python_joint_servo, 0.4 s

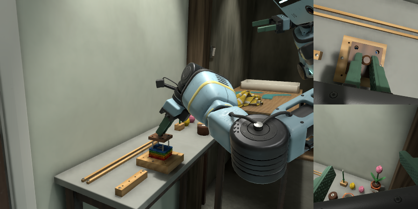R joints 76 76 21 142 -96 79 23, 387 -320 480, 94 29 -17, 33 -89 30, 110. L joints 84 50 -48 115 -131 88 47, 576 271 114, 53 -2 -85, -5 -100 0, 14. Torso joints 363. Camera 234 955 362, 46 -86 -21, -88 -47 1
right.servo_j([1.324, 1.322, 0.358, 2.474, -1.682, 1.378, 0.403])
right.gripper.move(0.110)
left.servo_j([1.461, 0.874, -0.839, 2.006, -2.280, 1.543, 0.818])
left.gripper.move(0.014)
torso.move(0.363)

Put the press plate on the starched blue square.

left.servo_j([1.456, 0.873, -0.845, 2.005, -2.289, 1.543, 0.818])
left.gripper.move(0.000)
